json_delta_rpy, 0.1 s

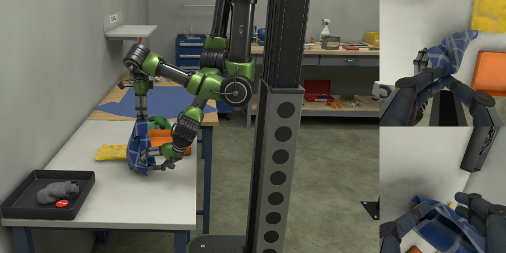R 388 121 62, 86 -11 -50, 51 34 79, 36, tips 0 -27 145, 12 26 147, -12 26 147. L 400 79 246, 0 0 -100, 0 -100 0, 0, tips 0 6 146, 12 -4 148, -12 -4 147. Base. Camera 221 1305 686, 0 -93 -37, -100 -1 1

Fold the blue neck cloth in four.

{"right": {"position": {"x": 0.0, "y": -0.7, "z": -0.5}, "grip": 0.29}}
